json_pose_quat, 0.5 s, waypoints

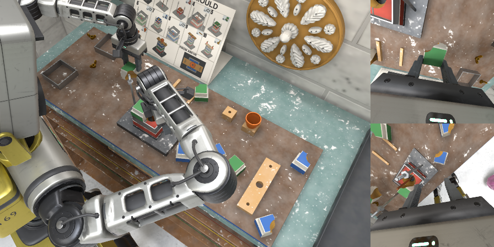R 387 -54 1063, 12 3 -99, -31 -95 -7, 59. L 467 244 996, -2 0 -100, -35 94 1, 44. Base. Camera 96 -516 1893, 34 42 -84, 78 -62 0
{"right": {"position": [0.387, -0.054, 1.063], "rotation": [0.026, -0.986, 0.157, -0.057], "gripper": 0.059}, "left": {"position": [0.467, 0.244, 0.996], "rotation": [0.007, 0.179, -0.984, -0.003], "gripper": 0.044}, "base": [0.000, 0.000, 0.000]}

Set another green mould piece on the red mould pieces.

{"right": {"position": [0.447, -0.177, 1.014], "rotation": [0.006, -0.795, 0.607, -0.006]}, "left": {"position": [0.473, 0.125, 1.035], "rotation": [0.003, 0.142, -0.990, -0.003], "gripper": 0.032}}
